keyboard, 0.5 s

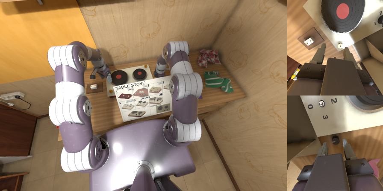R 124 756 550, 0 100 0, -23 0 97, 50. L -272 657 490, 0 100 1, 85 1 -53, 60. Base. Camera 824, 0 88 47, 100 0 0

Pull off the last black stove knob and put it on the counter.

R> a90 r39 s27
